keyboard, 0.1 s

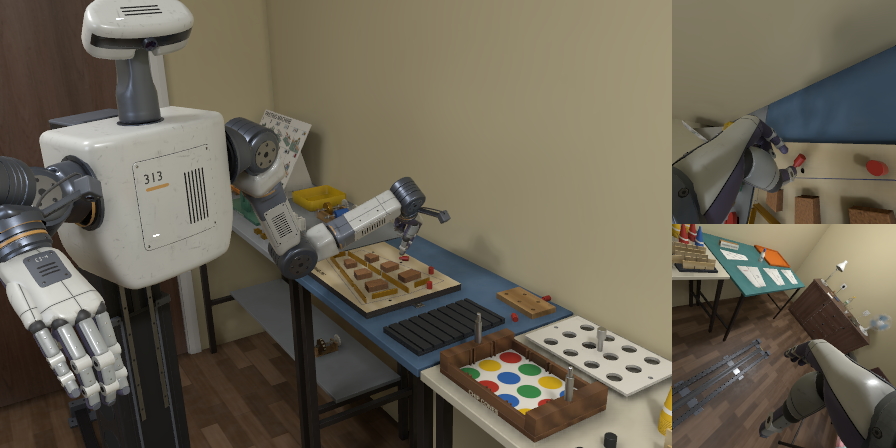R -290 382 634, 0 100 0, 76 0 -65, 96, tips 15 -12 123, 21 106 124, 4 106 125, -13 107 122, -28 104 102. L 157 694 1712, -27 95 15, -41 2 -91, 11, tips 15 -29 125, 15 -65 125, 6 -43 74, -10 -40 66, -21 -39 60. Base. Camera 751, -2 34 94, 100 5 0

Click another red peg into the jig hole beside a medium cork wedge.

L> d4 s1 i1 q2 j5
